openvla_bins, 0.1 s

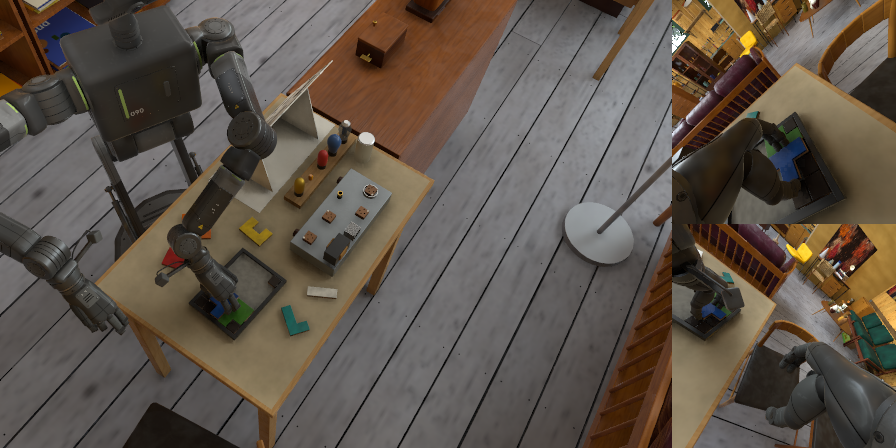R -531 217 1366, -10 50 86, 79 56 -24, 61, tips 15 9 125, 24 84 125, 6 85 125, -9 40 66, -21 39 60. L -308 205 1542, -9 50 86, -80 -55 23, 50, tips 15 -14 124, 24 -79 125, 6 -79 125, -10 -42 56, -22 -42 51. Base. Camera 1495, 10 -50 -86

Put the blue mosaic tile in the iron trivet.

128 128 128 128 128 128 161 128 128 128 128 128 128 128 128 128 128 128 128 128 128 128 128 129 128 128 128 128 94 128 128 128 128 128 128 128 128 128 128 128 128 128 128 128 128 128 128
